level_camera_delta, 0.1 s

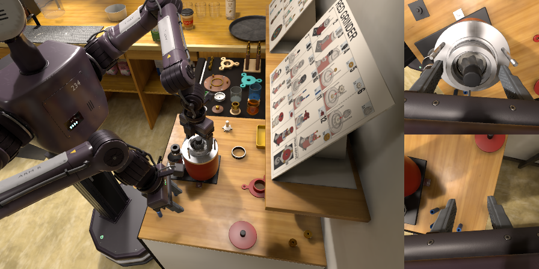R -118 660 321, 37 93 5, 14 0 -99, 47. L -62 684 554, 0 100 0, 77 0 -63, 85. Base. Camera 856, -6 76 65, 100 7 0

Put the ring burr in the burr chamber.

R500500500 L493468515499506500491 B500500500
